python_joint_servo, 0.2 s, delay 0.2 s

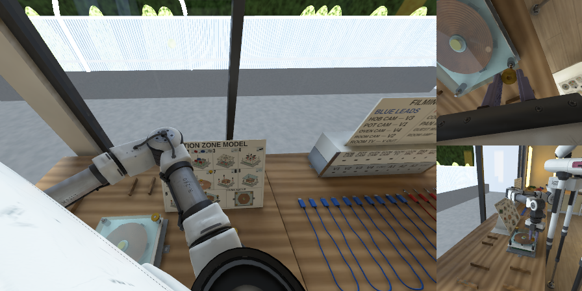R joints -49 96 -87 116 -83 91 -118, 111 420 136, 1 -1 -100, -98 -22 -1, 27. Torso joints 674. Base. Camera 244 37 632, 66 32 -68, 44 -90 0
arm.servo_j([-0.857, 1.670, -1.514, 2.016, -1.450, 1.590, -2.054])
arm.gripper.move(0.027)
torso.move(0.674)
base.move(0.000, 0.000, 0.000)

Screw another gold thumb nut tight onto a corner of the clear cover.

arm.servo_j([-0.871, 1.660, -1.528, 2.005, -1.470, 1.577, -2.075])
arm.gripper.move(0.000)
